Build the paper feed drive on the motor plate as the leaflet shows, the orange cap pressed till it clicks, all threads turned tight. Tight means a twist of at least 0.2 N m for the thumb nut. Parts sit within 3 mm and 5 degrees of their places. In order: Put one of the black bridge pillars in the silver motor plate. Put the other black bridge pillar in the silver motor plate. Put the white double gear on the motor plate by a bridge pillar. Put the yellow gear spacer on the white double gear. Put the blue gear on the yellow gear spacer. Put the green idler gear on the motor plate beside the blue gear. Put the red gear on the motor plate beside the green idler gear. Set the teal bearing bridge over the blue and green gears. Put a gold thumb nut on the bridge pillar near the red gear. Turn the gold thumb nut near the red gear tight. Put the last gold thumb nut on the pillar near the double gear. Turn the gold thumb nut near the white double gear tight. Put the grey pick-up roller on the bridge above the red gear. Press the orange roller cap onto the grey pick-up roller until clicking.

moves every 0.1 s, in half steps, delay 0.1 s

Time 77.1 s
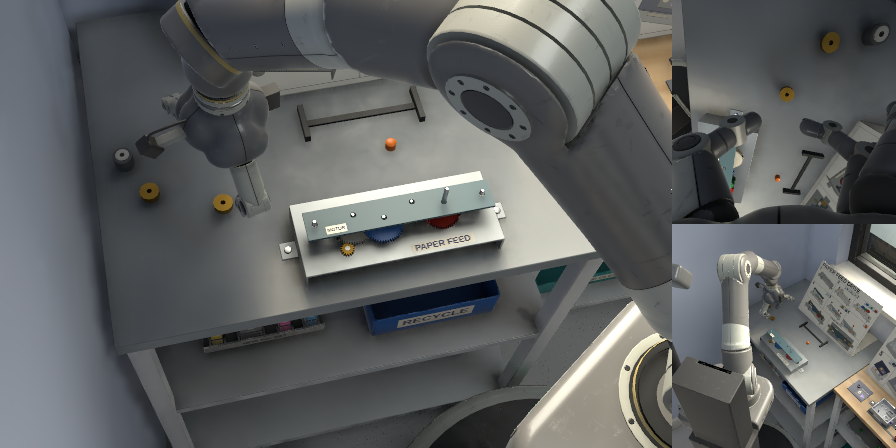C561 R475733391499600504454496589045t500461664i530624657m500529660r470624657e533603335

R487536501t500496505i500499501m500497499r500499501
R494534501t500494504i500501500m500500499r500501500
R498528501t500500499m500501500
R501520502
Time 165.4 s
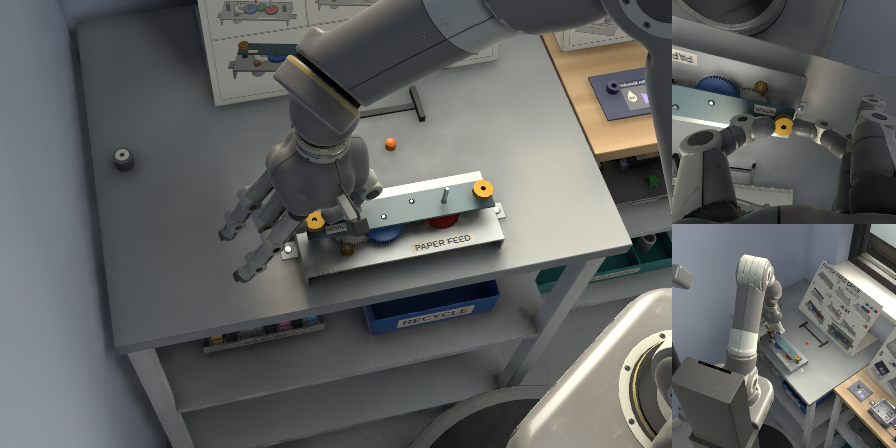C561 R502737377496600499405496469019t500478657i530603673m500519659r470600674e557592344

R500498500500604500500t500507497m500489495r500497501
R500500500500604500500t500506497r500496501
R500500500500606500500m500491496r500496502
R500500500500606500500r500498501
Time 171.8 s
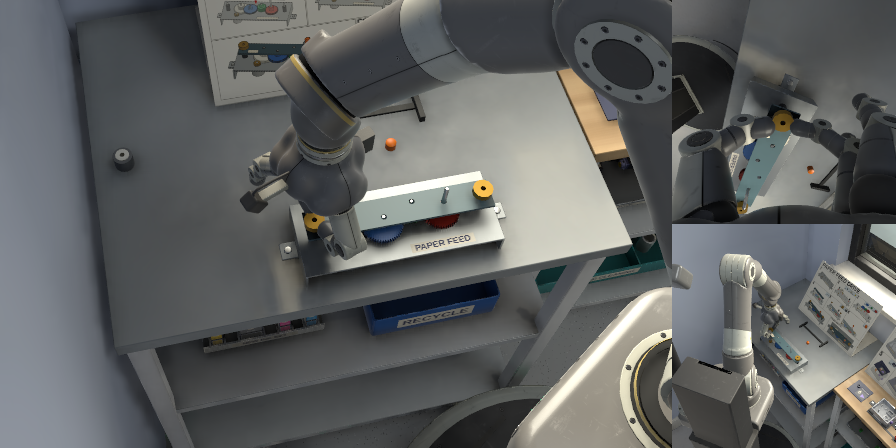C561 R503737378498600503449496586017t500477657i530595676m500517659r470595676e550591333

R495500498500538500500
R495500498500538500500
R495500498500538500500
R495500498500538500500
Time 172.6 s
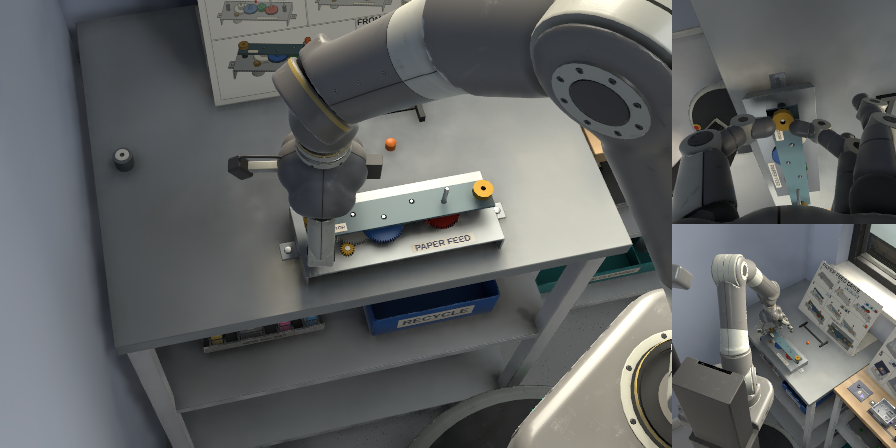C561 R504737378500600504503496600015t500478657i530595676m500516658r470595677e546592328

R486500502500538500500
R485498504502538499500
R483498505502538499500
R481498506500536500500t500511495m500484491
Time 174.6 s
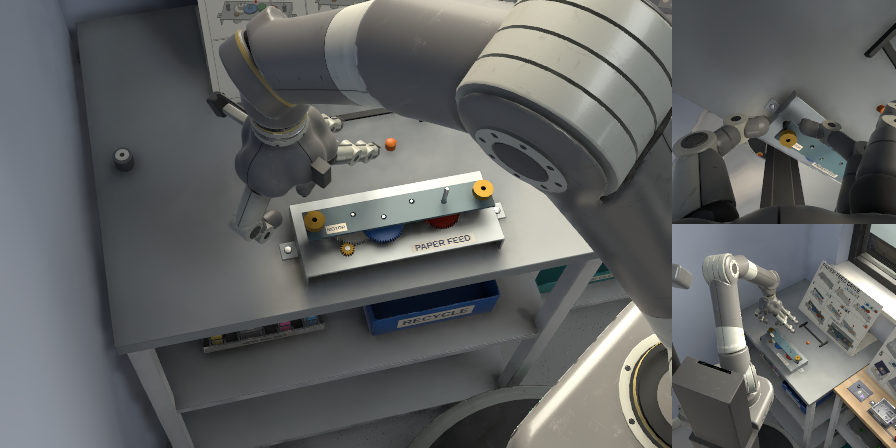C561 R492734382505600501569496573035t500470658i530623658m500528660r470623658e536598323

R432516534497562497500i500502498
R428516531495562498500
R431516532496562500500
R434514533496560500500
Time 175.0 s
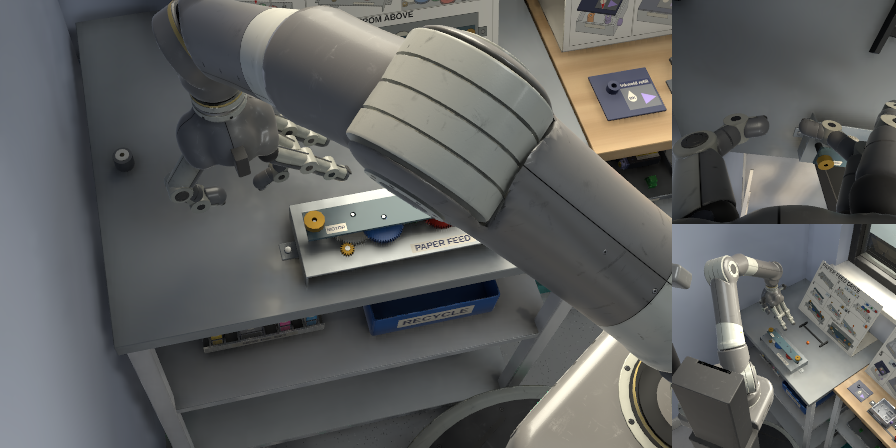C561 R477737389507600495595495532035t500470658i530623659m500528660r470625657e522612326

R432510534494562502500
R432508534494562502500i500503497
R434504533494562502500
R431502532495562504500
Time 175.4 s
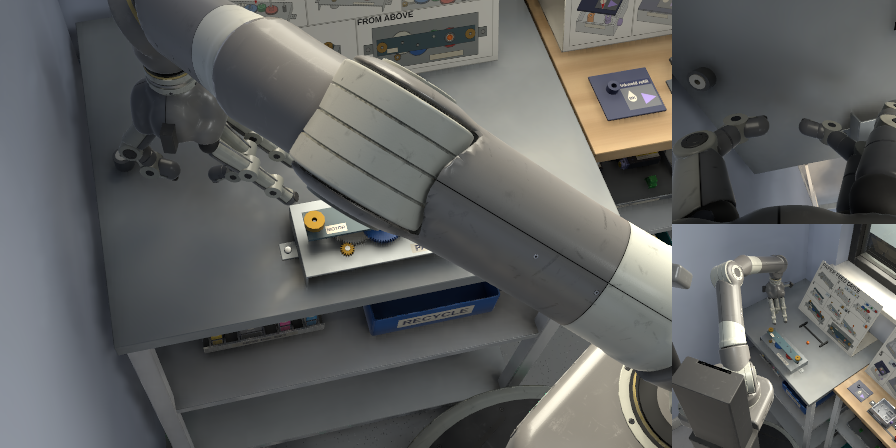C561 R462739396503599488599495485035t500470658i530623659m500528660r470625657e513626331

R433502531495560504500
R433502531497560503500
R437500531498560505500
R442502527498554505500
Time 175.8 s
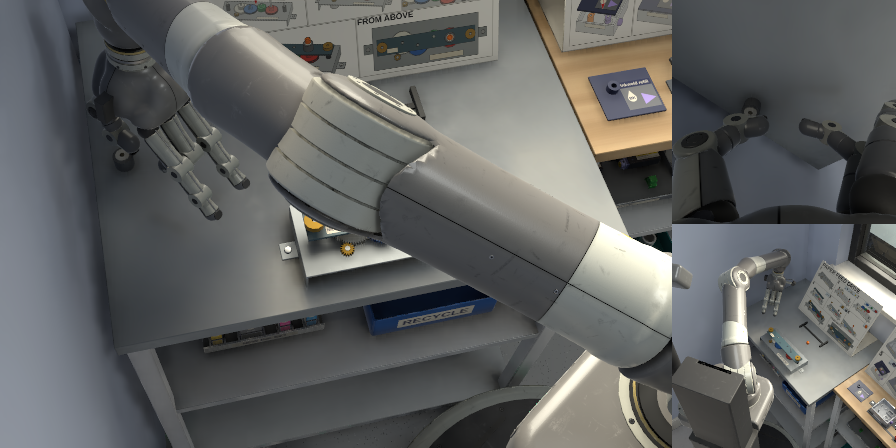C561 R447740403496599485581495442035t500470658i530622659m500528660r470625657e508639338

R457506523498540505500
R473512514500524504500
R488508507
R497502503502502504500
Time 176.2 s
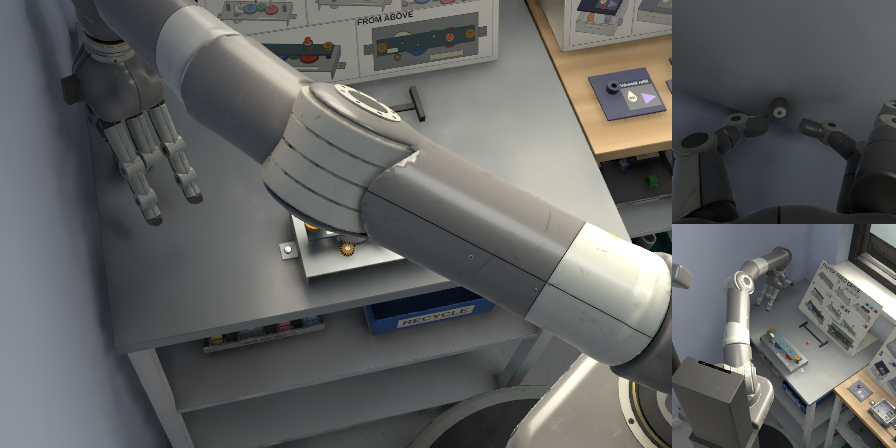C561 R438742407490598486563495422035t500470658i530622659m500528660r470625657e506648343

hold
hold
R500516500
R500534500
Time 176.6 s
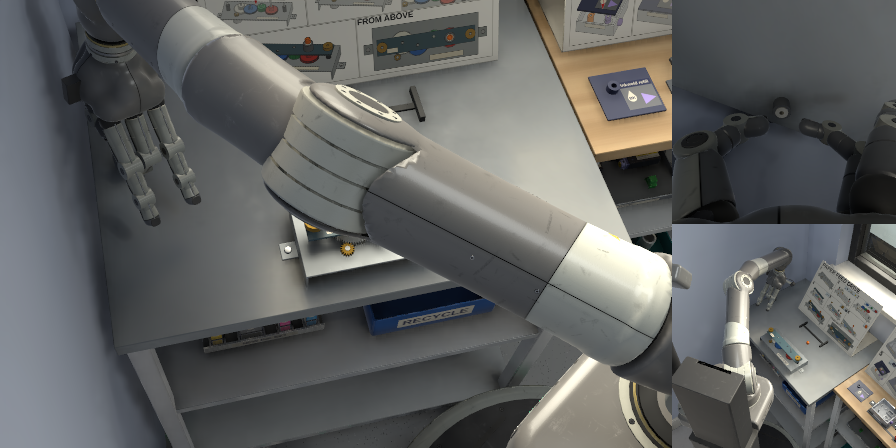C561 R438742407489598486563496422035t500470658i530622659m500528660r470625657e506647343

R501538502
R500528500t500504500i500502498m500496500
R500518500t500505500m500495500
R500510500m500495500
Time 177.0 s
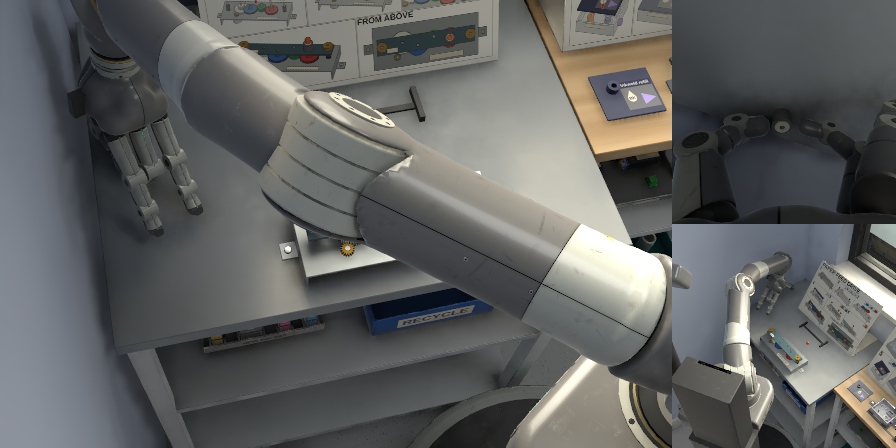C561 R438749407489598486563496422032t500471658i530622660m500527660r470625657e505651343

Rt500503500i500503497m500495500
Rt500503500m500495500
Rm500495500
Rt500499499m500499500
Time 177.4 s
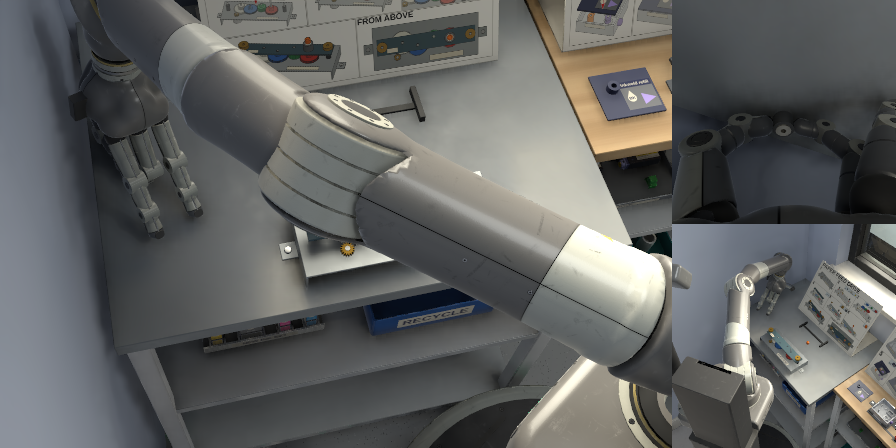C561 R438750407489598486563496422023t500475659i530621660m500521660r470625657e505652343

R500496500t500500498i500502498m500497498r500497503
R500478500t500501498i500498502m500496497r500493506
R502454499t500504499i500495504m500495498r500493506
R508426499i500494505r500492506
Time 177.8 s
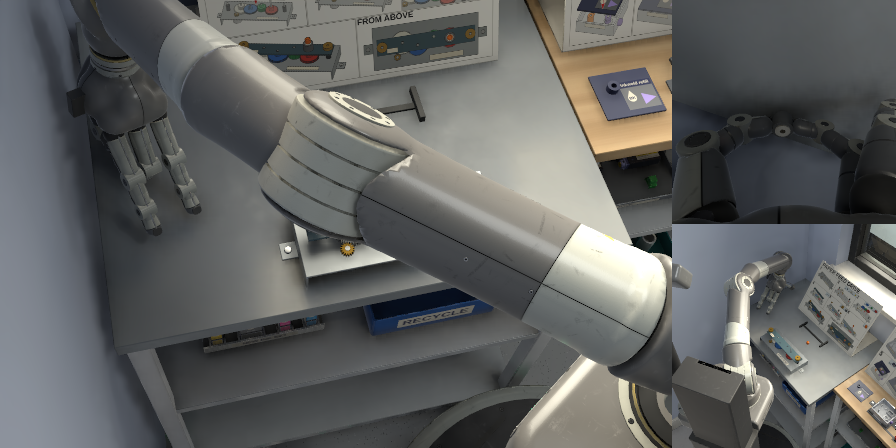C561 R438747407489598486563496422022t500475657i530619662m500520659r470620661e505651343

R518410497i500494504r500492506
R543412493499498498500t500503499i500495504r500492506
R566426487i500496503m500495498r500492505e523424462
R586450483499498498500i500495503r500494504e525424457
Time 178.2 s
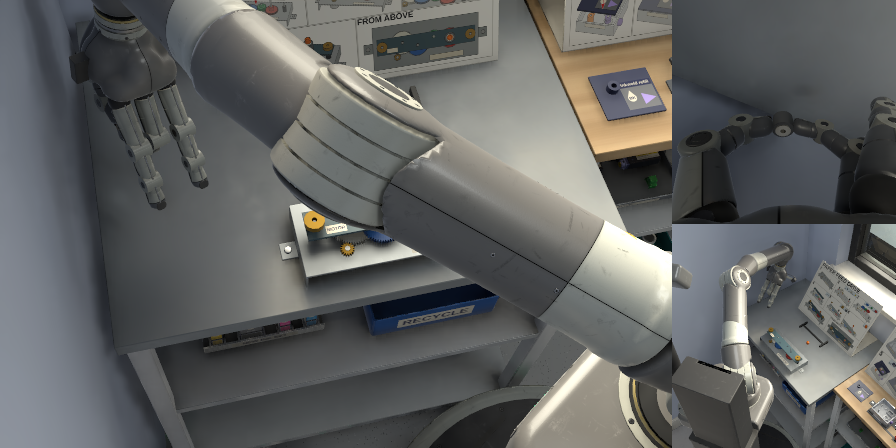C561 R445729406488598486563497423022t500476658i530613667m500520660r470611668e509638339

R601474481499496498500i500499501r500495503
R607492480499494498500r500495503
R607498480499494498500i500498501
R607500480498494496500i500499500
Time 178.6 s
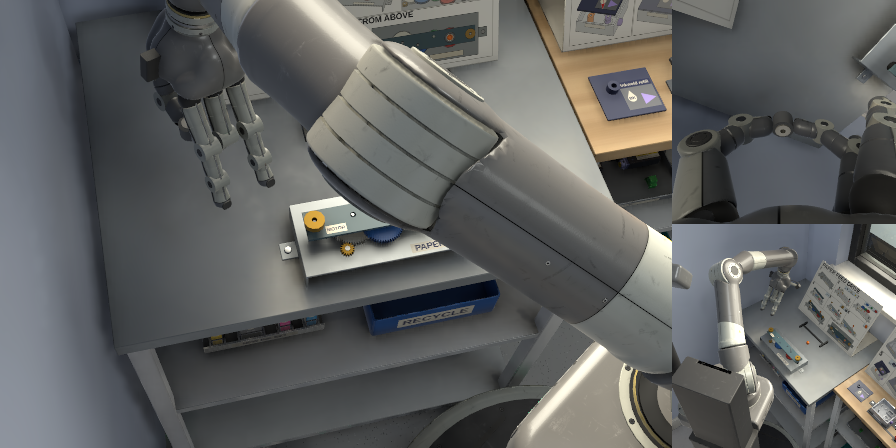C561 R466723401488598486566497425021t500475658i530611668m500520660r470604672e515621330

R607500480498492496500
R607500480499490498500i500497501r500498501
R609500479499488498500i500494503
R609500479498486496500i500493504
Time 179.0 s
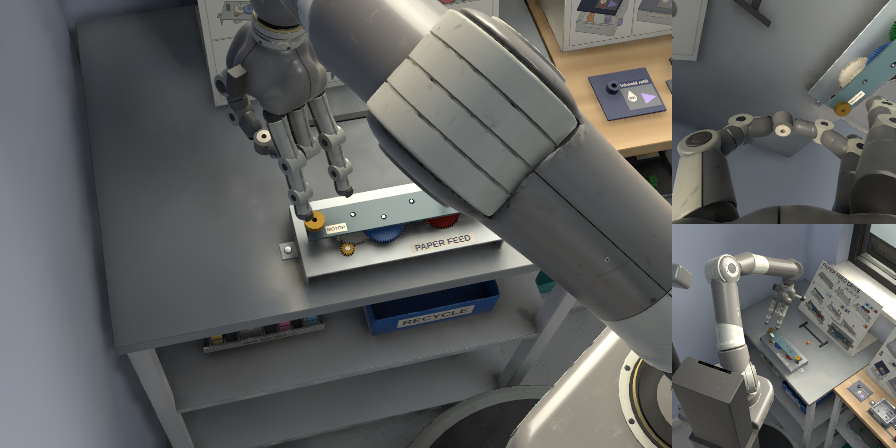C561 R490723397489598485570497429021t500475658i530607670m500520660r470602673e525609326

R607502480498484496500
R607502480499482498500
R607500480499480498500
R607498480499480498500
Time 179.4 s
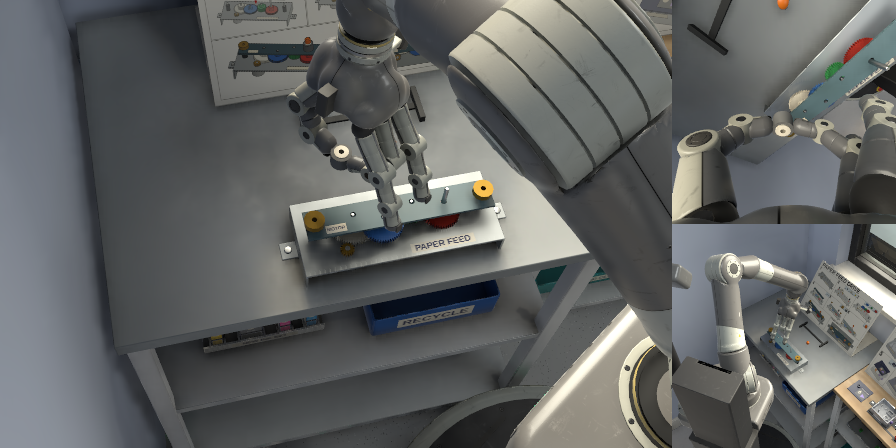C561 R513724392491598484579497438021t500475658i530601673m500520660r470602673e536599325

R607500480501480497500
R601502481499480498500
R592502482499480498500
R567508489498486496500
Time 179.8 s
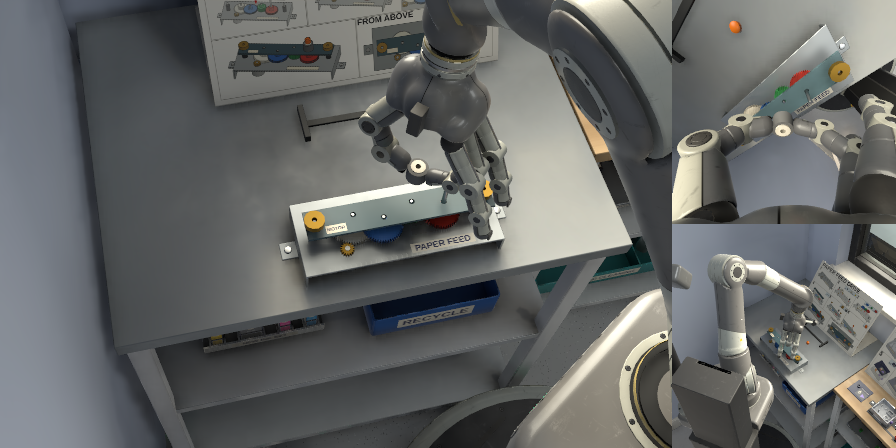C561 R536724387494598483587497451021t500475658i530601673m500520660r470602673e548591326

R541512493498492496500
R516510497
R504504500
hold
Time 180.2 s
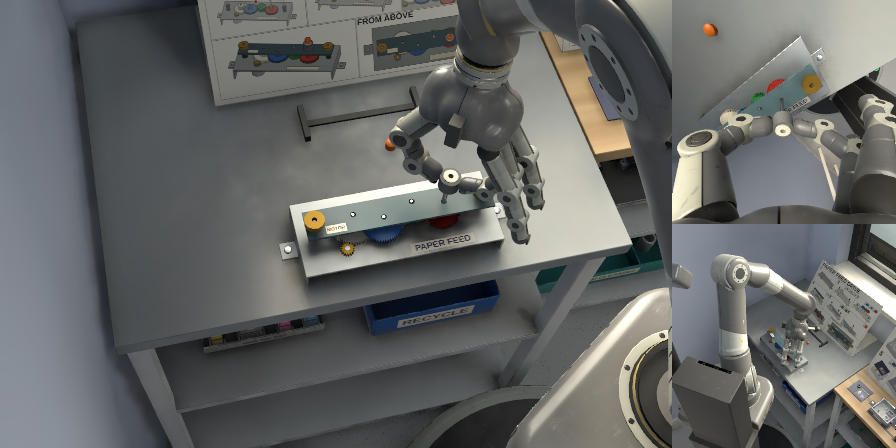C561 R543725386496598482590496456021t500475658i530601673m500520660r470602673e551589327

hold
R501504502
R502510504501500502500
R500510504
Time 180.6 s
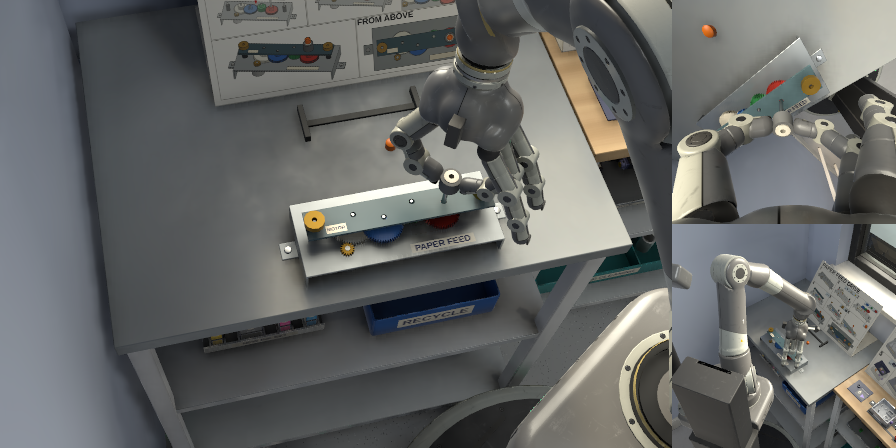C561 R543726386496598482590496456021t500475658i530601673m500520660r470602673e551590327

R499508503
R500508500
R500508500
hold
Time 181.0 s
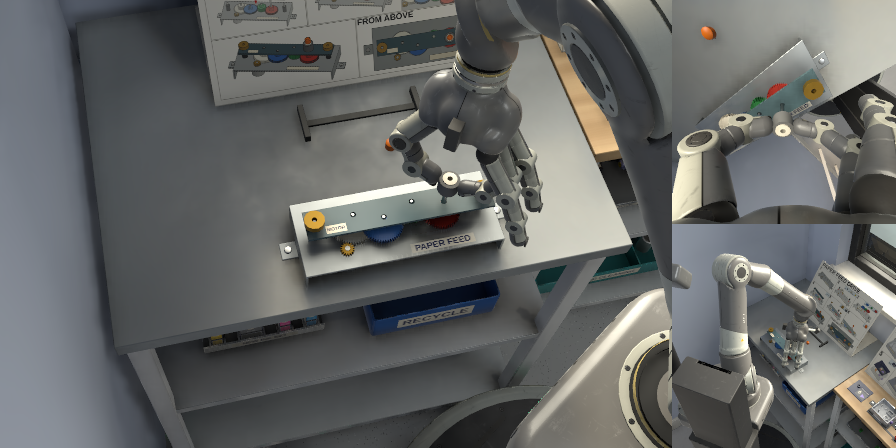C561 R543728387495598482590496456021t500475658i530601673m500520660r470602673e549591329

hold
hold
R502516499
R500530500
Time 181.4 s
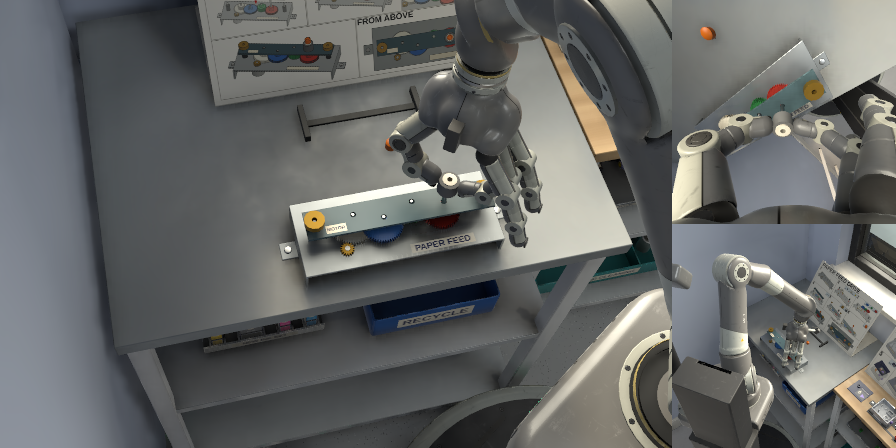C561 R543729387495598482590497456021t500475658i530601673m500520660r470602673e549591329

R500534500
R501526502t500502499i500499500m500496498r500499500
R501514502t500501500m500499500
R501502502t500499500i500501500m500501500r500501500
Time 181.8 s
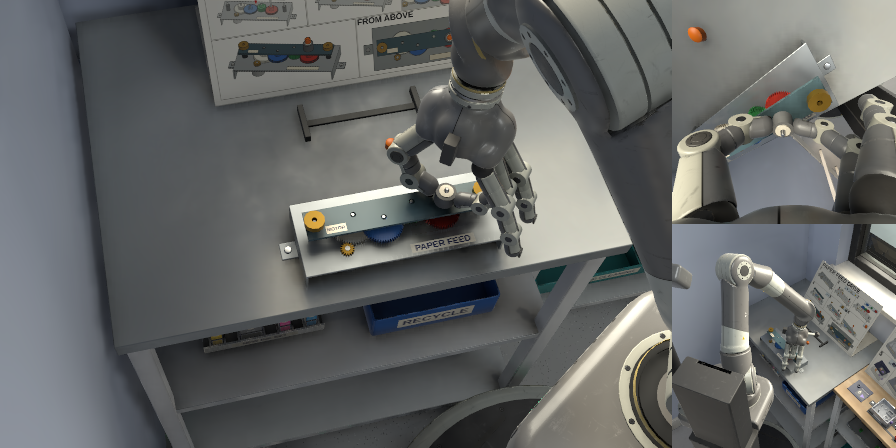C561 R543735387495598482590496456021t500475658i530600674m500520660r470601674e545594332

Rt500498500i500501500m500502500r500501500
Rt500496500m500503500
Rt500495500m500504500
Rt500497500i500504498m500504500r500504498
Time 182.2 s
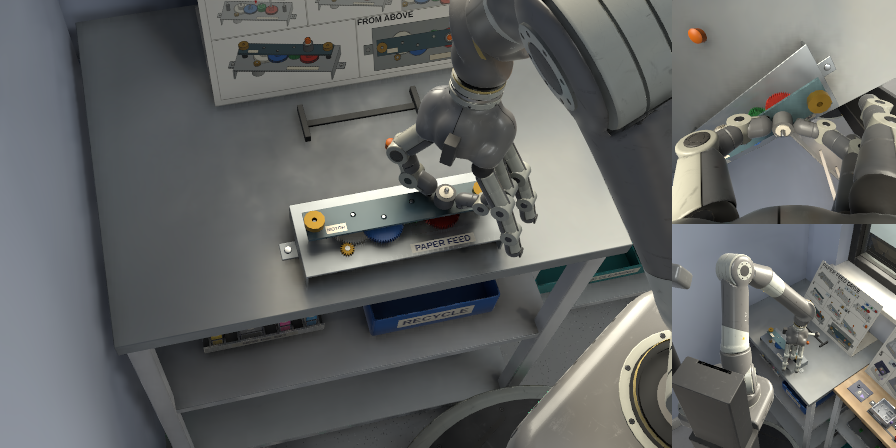C561 R543735387495598482590496456027t500473658i530601673m500523660r470602673e545594332

Rt500499500i500513492r500513492
R500496500i500516490r500514491
R500482500i500514490m500501500r500511492
R497470503502496499500t500505500i500512490m500496500r500512490
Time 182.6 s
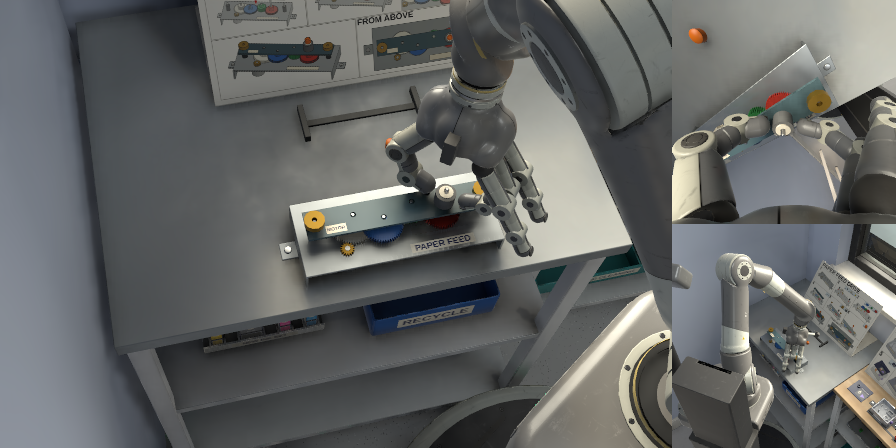C561 R543735387495598482590496456032t500471658i530615665m500526660r470614666e545594332

R486482523504484498500t500503499i500507494m500497499r500508493
R477502547507468497500t500503500i500505495m500497500r500507494
R469526564511458495500i500502499m500498499r500502498
R465536570512454497500t500502499i500495504m500496498r500495504
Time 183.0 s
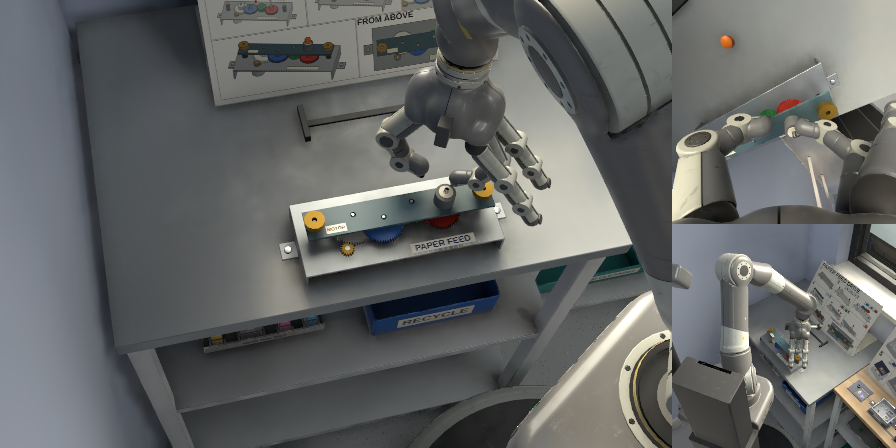C561 R540732394500599486596496472026t500474658i530623658m500523660r470624658e544594332

R463532575513450499500t500499500i500501499m500499500r500501499
R462522578515450500500t500501499i500498502m500497499r500499501
R466520569513454501500i500503497m500500501r500503497
R472524556512462502500t500503499i500498502m500497499r500498502
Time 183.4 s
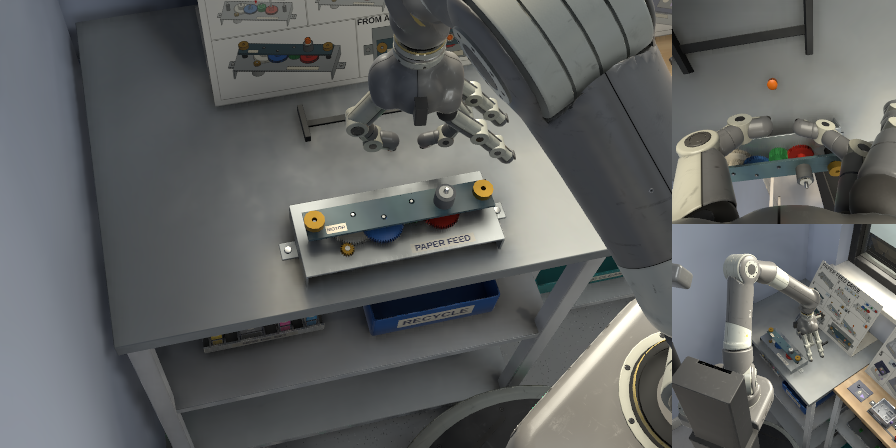C561 R532739410505600496600496509023t500475657i530623659m500520659r470623659e537602340

R483528536508476503500t500501500i500502498m500502501r500502498
R494526516505490502500t500500501m500502501
R499514503t500500501
hold
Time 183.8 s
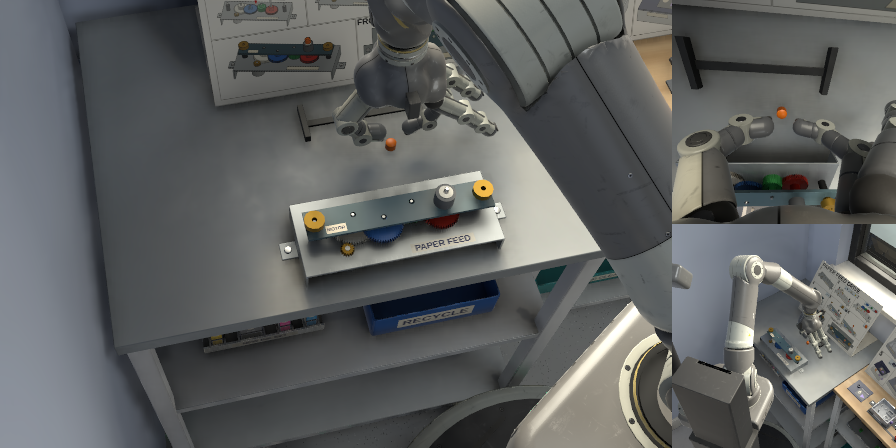C561 R529745417504600501597496524023t500476657i530624658m500521660r470624658e534607346

R500500500
hold
R500502500
R502512499
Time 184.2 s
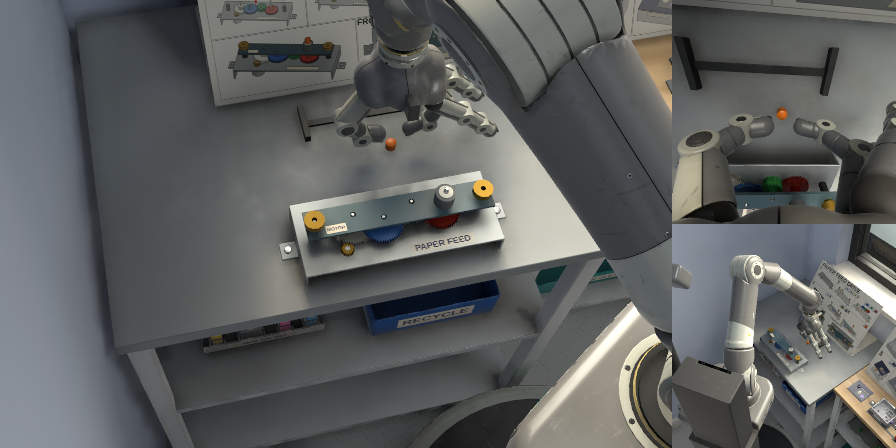C561 R529745417504600501597496523023t500476658i530624657m500522660r470624657e534607346

R502520499
R500520500
R500514500t500505500m500496500
R500510500m500495500
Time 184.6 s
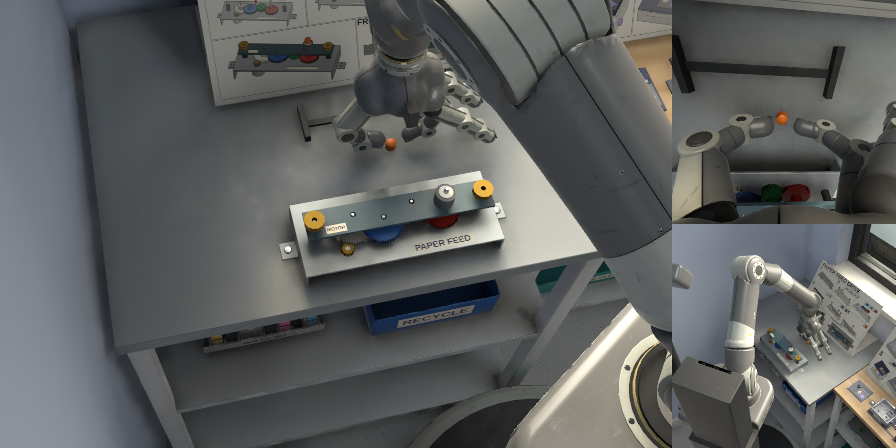C561 R529749417504600501597496523023t500476658i530624657m500522660r470624657e533608347

R500506500t500505500
Rt500504500m500495500
R500500500t500503500m500495500
Rt500503500m500495500
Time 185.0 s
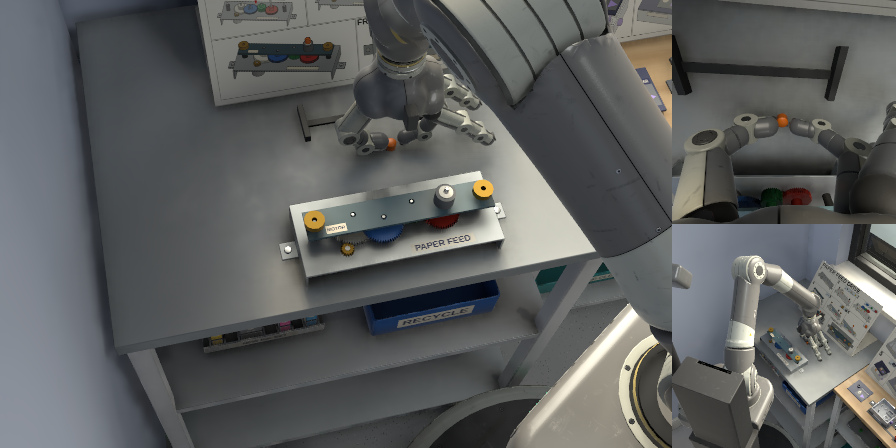C561 R529750417504600501597496523011t500481658i530624657m500516660r470624657e533609348

Rt500504500m500495500
Rt500499500m500499500
R500498500t500501498i500498502m500497498r500498502
R501484497t500502498i500494505m500495497r500494505
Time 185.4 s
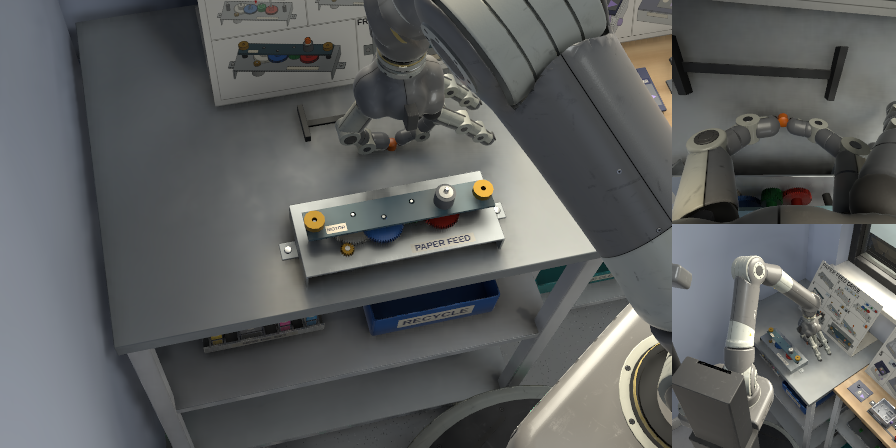C561 R529749417504600501597496523008t500482659i530624657m500513661r470624657e533609348

R504468494i500493506r500493506
R513456475t500503499i500492506m500495498r500492506
R523454451i500492506r500492506
R532462434t500504498i500492506r500492506
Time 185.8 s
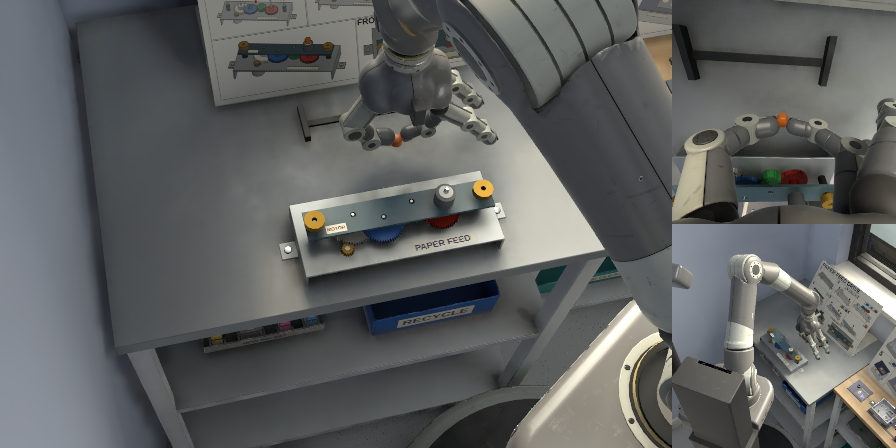C561 R531742413504600502597496523008t500482658i530616664m500513660r470616663e536605344

R537472425i500492505r500492505
R536464426i500492505r500492505
R534450431i500492505r500492505
R529446440i500493504r500493504
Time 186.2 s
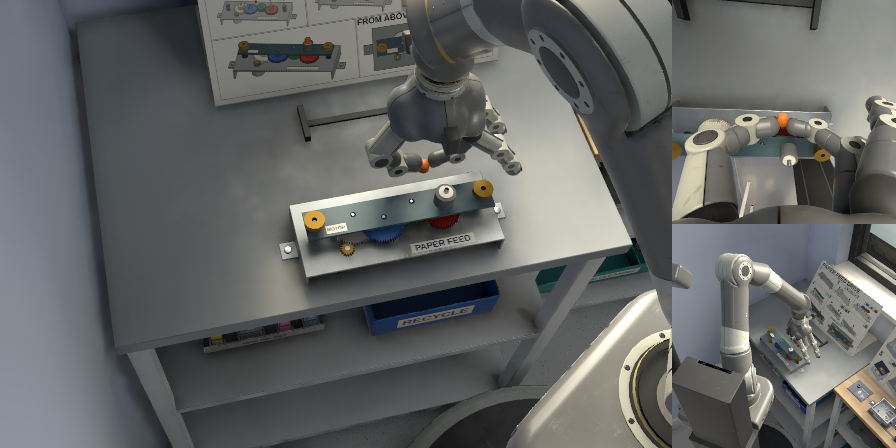C561 R538734397503600502597496523007t500482658i530607670m500513660r470607670e546593332

R524450450
R518468466
R510486478
R504498489
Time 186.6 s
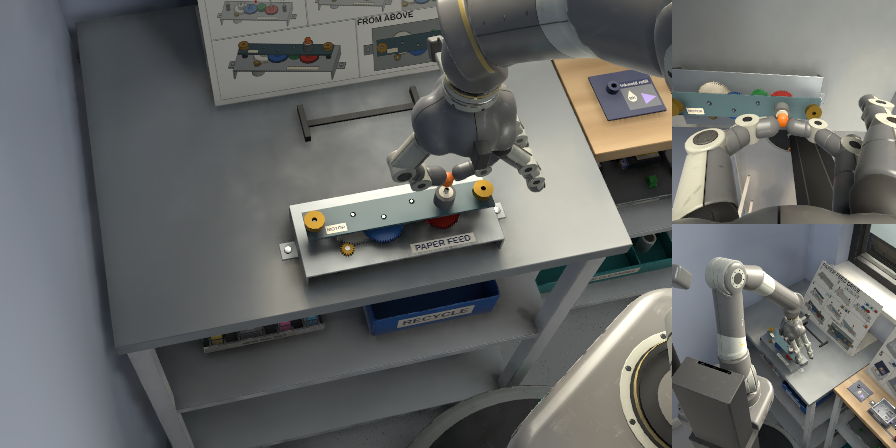C561 R543725387503600502597496523007t500482658i530601673m500513660r470601673e560585321

hold
hold
hold
R499504503498500501500
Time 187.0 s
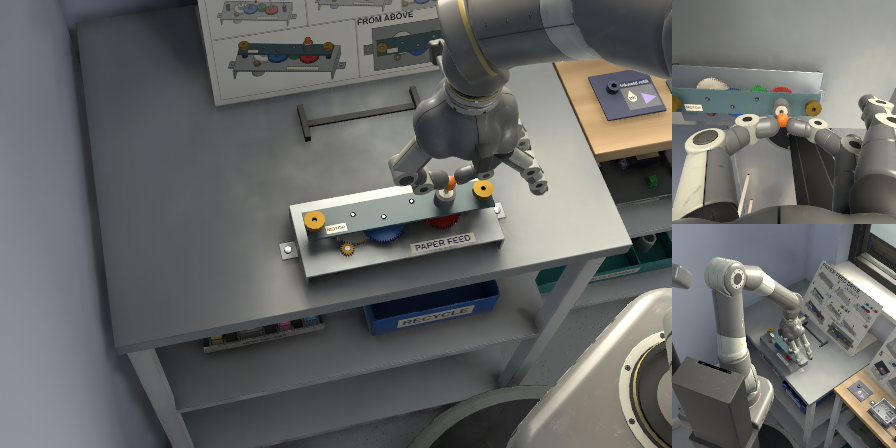C561 R543725387504600502597496523007t500482658i530601673m500513660r470601673e561584321

R499510503
R500512500498500501500
R499510498
R500508500
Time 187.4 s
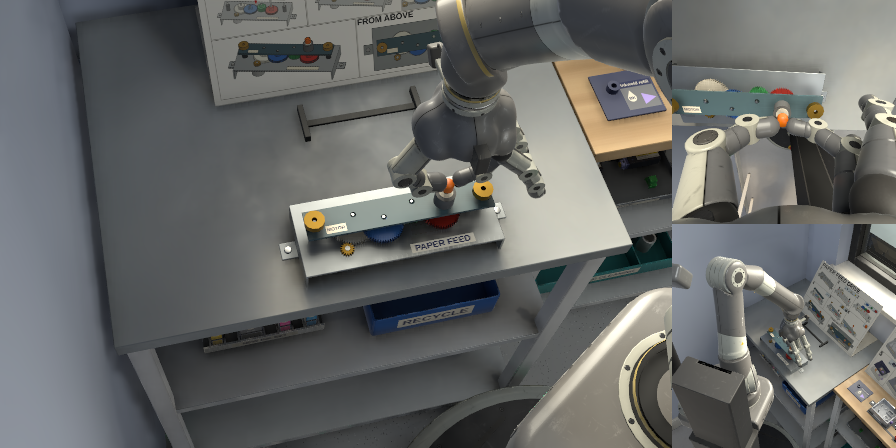C561 R543727387503600500597497523007t500482658i530601673m500513660r470601673e559585322

R501506502
R500504500
hold
hold
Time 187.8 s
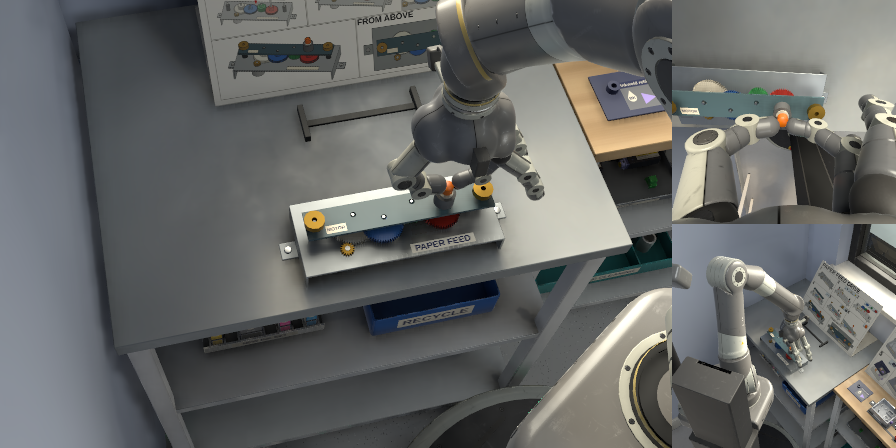C561 R543728387503600500597497523007t500482658i530601673m500513660r470601673e558586323

hold
R500504500t500505497i500499501m500492495r500499501
R500506500t500506497i500497502m500490495r500497502
R500506500i500496502r500496502
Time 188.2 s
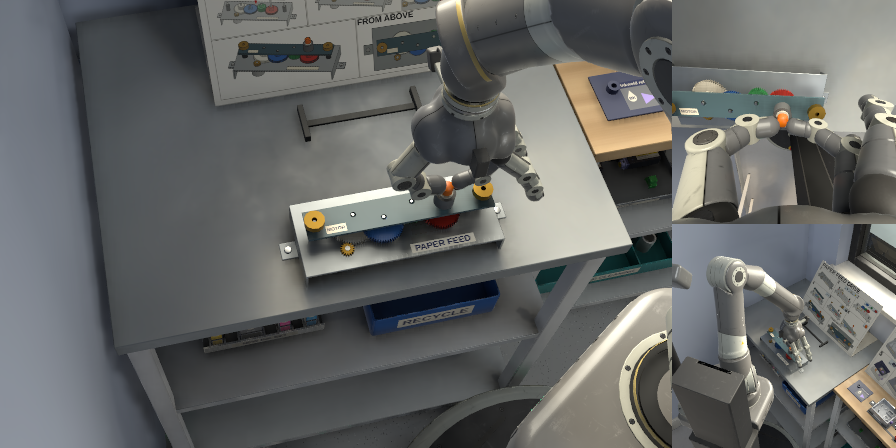C561 R543729387503600500597497523008t500482658i530601674m500513660r470601673e558586323

R500508500i500496502m500490495r500496502
R500510500i500497501r500496501
Ri500497501r500497501
R501504502
R501498502
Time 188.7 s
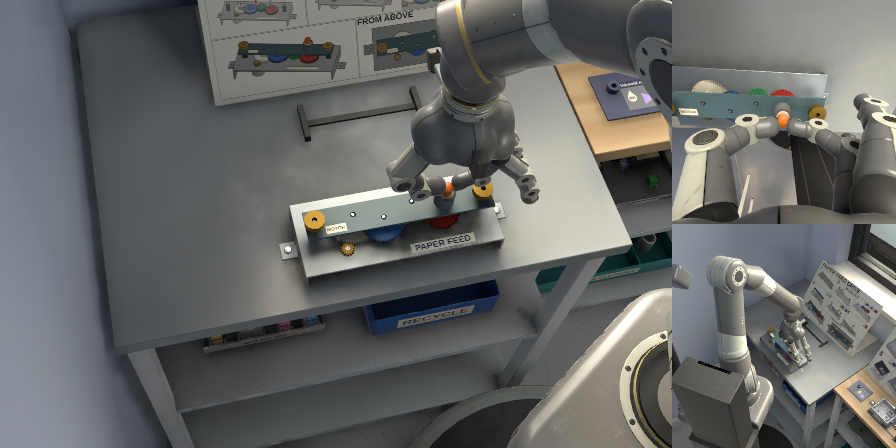C561 R543729387503600500597497523008t500483658i530596676m500513660r470595676e557586323

R501494502
R501492502
Rt500507496m500489494
Rt500508496
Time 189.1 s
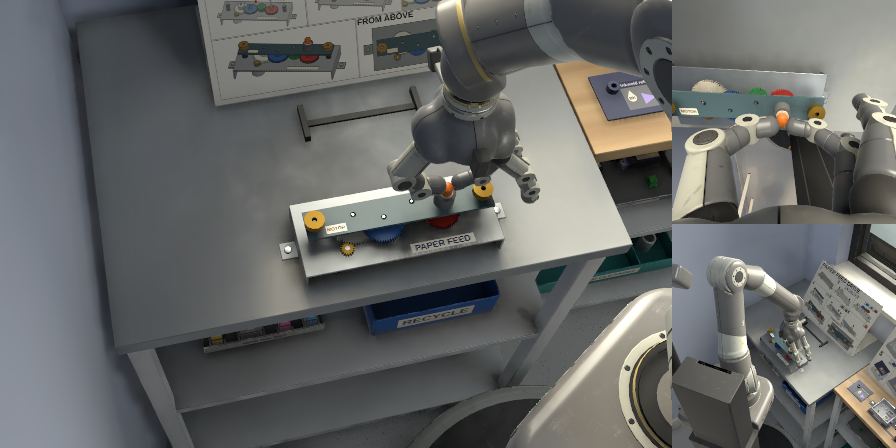C561 R543728387503600500597497523007t500482659i530595676m500512660r470595676e558586323

R500496500
hold
R500496500t500506496m500492495
Rt500502499m500497499
R500494500t500499500m500501500
R500494500t500497500m500502500
R500494500t500496500m500504500
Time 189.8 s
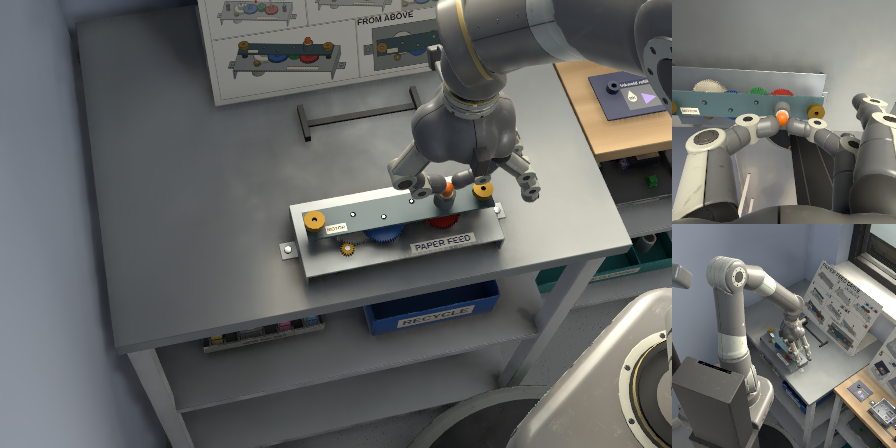C561 R543728387503600500597497523007t500482659i530594676m500512661r470595676e558585322

R500484500t500490500i500514493m500511500r500513493
R500468500t500484499i500517491m500518499r500520489
R502448499i500517490m500517499r500520488
R500434500i500516489r500517488
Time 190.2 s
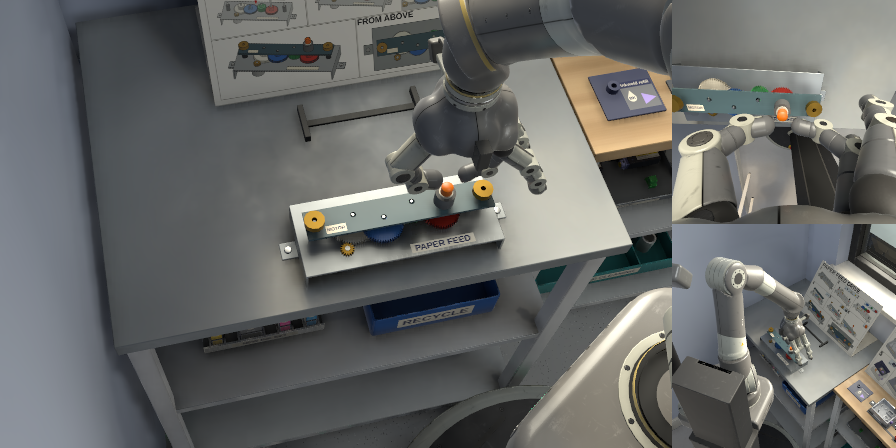C561 R543724387503600500597497523025t500474659i530605671m500522661r470605671e562584321

R500432500i500514490r500511491
R500438500i500510492r500508494
R500454500
R502470499i500502498
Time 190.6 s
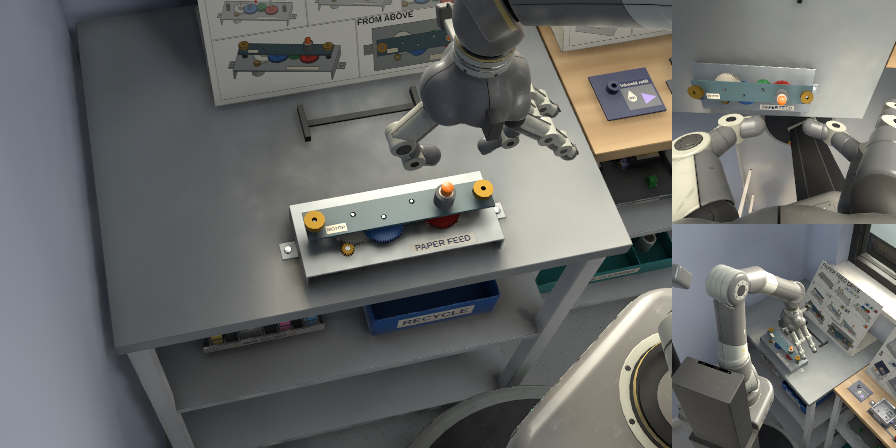C561 R543709387503600501597497523045t500465658i530623659m500533660r470623658e579579318

R500484500i500504496
hold
hold
Rr500500499
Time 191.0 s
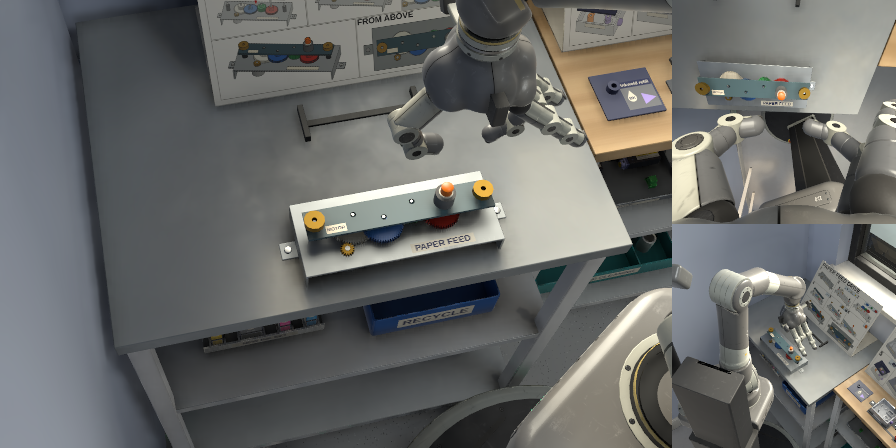C561 R543705387503600500597497523046t500464658i530622660m500533660r470624657e584579319

hold
Rr500501499
Rr500503497
Rr500503497
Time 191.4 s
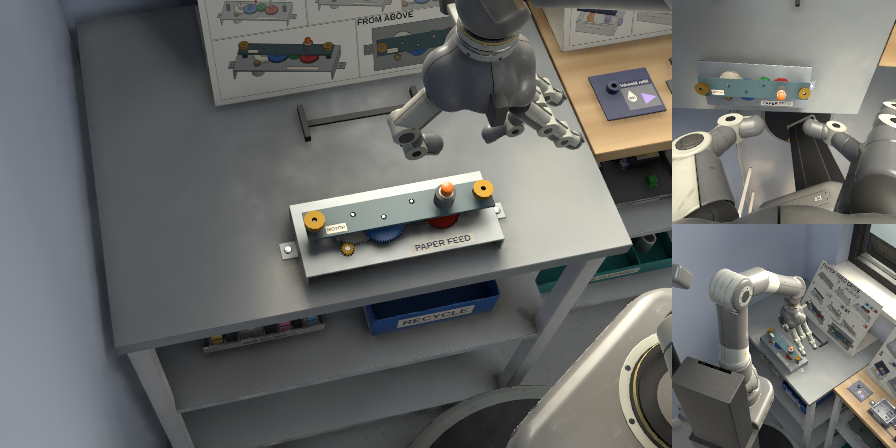C561 R543705387503600500597497523046t500464658i530622660m500533660r470621661e584579319

Rr500505496
Rr500503497
hold
Rr500504496
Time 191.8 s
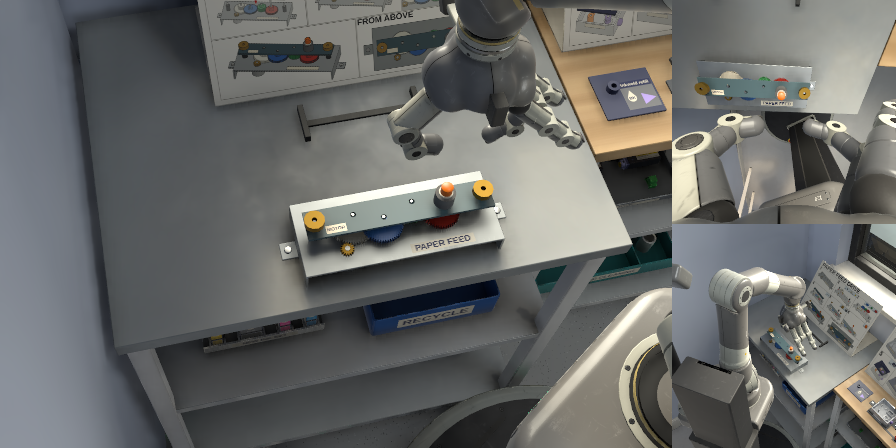C561 R543705387503600500597497523046t500464658i530622660m500533660r470621660e584579319

Rr500503497
hold
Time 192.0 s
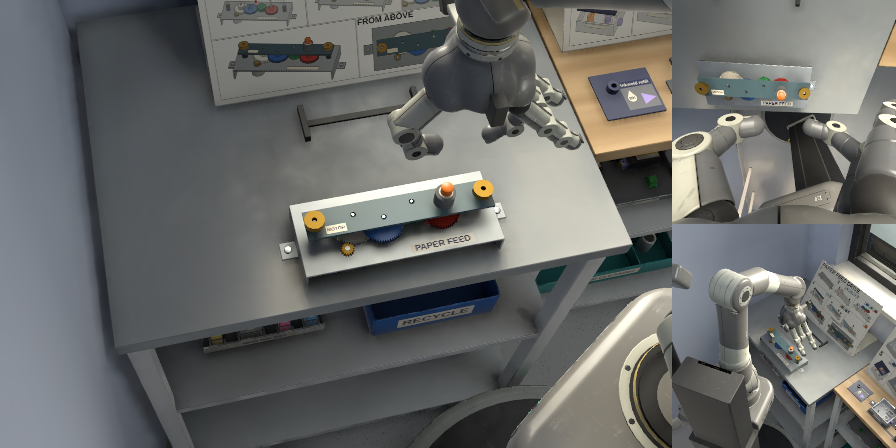C561 R543705387503600500597497523046t500464658i530622660m500533660r470620661e584579319

hold
Rr500503497
hold
Rr500503497
Rr500506494
done
